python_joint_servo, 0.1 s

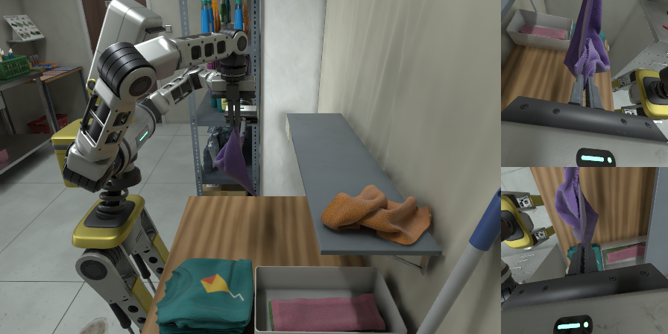R joints 149 16 -120 83 -32 90 -38, 393 -55 1260, -1 6 -100, 100 1 0, 3. L joints 120 59 -113 110 -28 56 -65, 393 102 1149, -7 -81 -58, -99 10 -2, 7. Torso joints 443. Base. Camera 462 -931 1559, -3 89 -45, 100 3 -1
right.servo_j([2.595, 0.279, -2.098, 1.450, -0.566, 1.570, -0.669])
right.gripper.move(0.003)
left.servo_j([2.102, 1.037, -1.977, 1.918, -0.483, 0.972, -1.135])
left.gripper.move(0.007)
torso.move(0.443)
base.move(0.000, 0.000, 0.000)

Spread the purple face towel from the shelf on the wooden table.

right.servo_j([2.602, 0.235, -2.089, 1.409, -0.584, 1.626, -0.653])
right.gripper.move(0.006)
left.servo_j([2.079, 1.049, -1.982, 1.955, -0.480, 0.893, -1.120])
